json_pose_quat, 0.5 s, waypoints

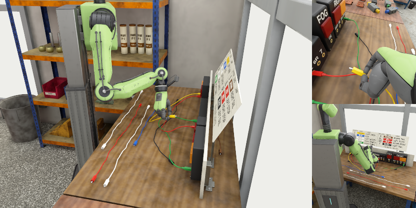R 380 -375 81, 39 2 -92, -50 -83 -24, 0, tips 17 39 106, 19 56 108, 7 45 62, -11 43 56. Base. Camera 201 -1469 697, 9 89 -44, 99 -10 0
{"arm": {"position": [0.380, -0.375, 0.081], "rotation": [0.069, -0.938, 0.282, -0.187], "gripper": 0.000, "thumb": [0.017, 0.039, 0.106], "index": [0.019, 0.056, 0.108], "middle": [0.007, 0.045, 0.062], "ring": [-0.011, 0.043, 0.056]}, "base": [0.000, 0.000, 0.000]}

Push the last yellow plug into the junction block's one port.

{"arm": {"position": [0.449, -0.267, 0.078], "rotation": [0.207, -0.927, 0.253, -0.185], "thumb": [0.018, 0.044, 0.103], "index": [0.019, 0.051, 0.105], "middle": [0.007, 0.044, 0.063], "ring": [-0.010, 0.043, 0.056]}}
